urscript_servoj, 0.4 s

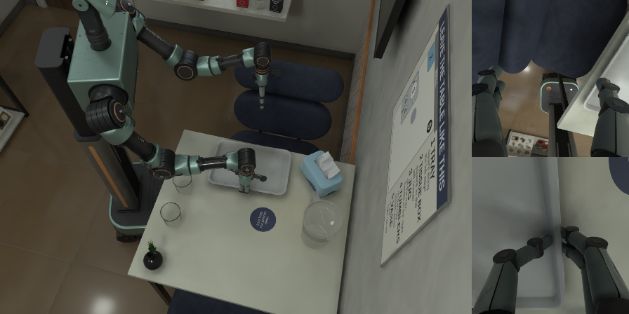R joints 19 3 78 4 -96 108, 522 -255 21, 1 2 -100, -31 -95 -2, 0, tips 0 -5 141, 12 9 146, -12 10 146. L joints 42 -14 67 -11 -110 96, 609 126 172, 0 0 -100, 0 -100 0, 126, tips 0 75 145, 12 -74 147, -12 -74 147. Torso joints 742. Base. Camera 458 -1033 1580, 2 51 -86, 100 -5 -1
servoj([0.3278, 0.0491, 1.3651, 0.0628, -1.6837, 1.8787]) # right
rq_move(255) # right
set_thumb([0.000, -0.005, 0.141]) # right
set_index([0.012, 0.009, 0.146]) # right
set_middle([-0.012, 0.010, 0.146]) # right
servoj([0.7345, -0.2376, 1.1689, -0.1872, -1.9116, 1.6691]) # left
rq_move(0) # left
set_thumb([0.000, 0.075, 0.145]) # left
set_index([0.012, -0.074, 0.147]) # left
set_middle([-0.012, -0.074, 0.147]) # left
set_torso([0.742])
set_base([0.000, 0.000, 0.0000])

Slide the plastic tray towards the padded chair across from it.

servoj([0.3427, 0.0327, 1.3416, 0.0212, -1.6804, 1.9044]) # right
set_thumb([0.000, 0.013, 0.132]) # right
set_index([0.012, -0.017, 0.131]) # right
set_middle([-0.012, -0.018, 0.129]) # right
servoj([0.7359, -0.2371, 1.1661, -0.1866, -1.9105, 1.6696]) # left
set_base([0.000, 0.000, 0.0001])
